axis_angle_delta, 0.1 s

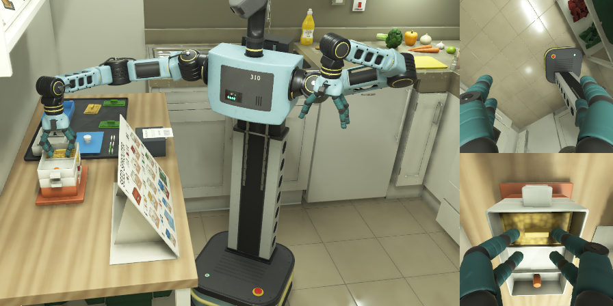R 503 -517 123, 10 8 -99, -54 84 2, 41, tips 19 -30 131, 19 28 131, -19 27 131, -19 -27 131. L 260 309 325, 0 0 -100, -8 -100 0, 112, tips 19 66 131, 19 -66 131, -19 -66 131, -19 66 131. Base. Camera 1600 519 927, -81 -31 -49, -38 92 4

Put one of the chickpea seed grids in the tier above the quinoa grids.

right position: 0.0 0.0 3.4; rotation: 0.91 -0.32 -0.24 0.1; gripper: 3.9; thumb: 0.0 0.2 0.0; index: 0.0 0.0 0.0; middle: 0.0 0.0 0.0; ring: 0.0 0.0 0.0
left position: 0.0 0.0 0.0
base: 0.0 0.0 0.0
